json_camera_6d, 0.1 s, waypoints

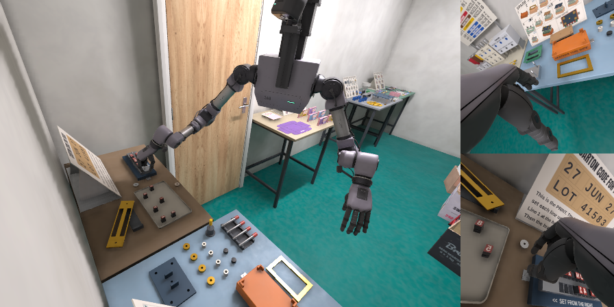R -451 87 1180, -9 85 51, -90 15 -40, 10, tips 15 29 124, 22 64 126, 5 44 73, -11 41 65, -27 38 58. L 435 245 828, -8 86 51, 38 -45 81, 96, tips 15 12 123, 26 -105 124, 5 -106 125, -16 -106 122, -40 -102 103. Base. Camera 795, 8 -86 -51
{"right": {"position": [-0.451, 0.087, 1.180], "rotation": [0.417, 0.498, -0.761, -0.905, 0.148, -0.399], "gripper": 0.010, "thumb": [0.015, 0.029, 0.124], "index": [0.022, 0.064, 0.126], "middle": [0.005, 0.044, 0.073], "ring": [-0.011, 0.041, 0.065], "little": [-0.027, 0.038, 0.058]}, "left": {"position": [0.435, 0.245, 0.828], "rotation": [-0.922, -0.256, 0.290, 0.379, -0.446, 0.811], "gripper": 0.096, "thumb": [0.015, 0.012, 0.123], "index": [0.026, -0.105, 0.124], "middle": [0.005, -0.106, 0.125], "ring": [-0.016, -0.106, 0.122], "little": [-0.040, -0.102, 0.103]}, "base": [0.000, 0.000, 0.000]}

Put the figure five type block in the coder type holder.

{"right": {"position": [-0.426, 0.116, 1.145], "rotation": [0.402, 0.496, -0.770, -0.911, 0.134, -0.390], "gripper": 0.010, "thumb": [0.015, 0.029, 0.124], "index": [0.022, 0.064, 0.126], "middle": [0.005, 0.044, 0.074], "ring": [-0.012, 0.041, 0.065], "little": [-0.027, 0.038, 0.060]}, "left": {"position": [0.435, 0.245, 0.828], "rotation": [-0.922, -0.259, 0.289, 0.379, -0.446, 0.811], "gripper": 0.096, "thumb": [0.015, 0.012, 0.123], "index": [0.026, -0.105, 0.124], "middle": [0.005, -0.106, 0.125], "ring": [-0.016, -0.106, 0.122], "little": [-0.040, -0.102, 0.103]}, "base": [-0.001, 0.000, 0.001]}
